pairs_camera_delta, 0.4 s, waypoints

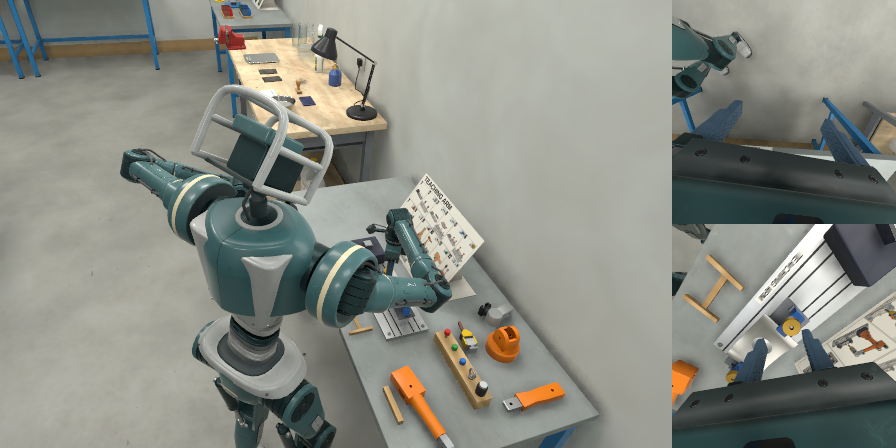R 183 146 1530, -5 78 62, 23 -59 77, 49. L -311 49 1568, -4 78 62, -17 -62 77, 110. Base. Camera 1956, 5 -78 -62

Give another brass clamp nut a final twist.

R: position x=+20 y=+36 z=-60 rotation rx=+1.5 ry=-21.2 rz=-17.0 | L: position x=+0 y=+0 z=+0
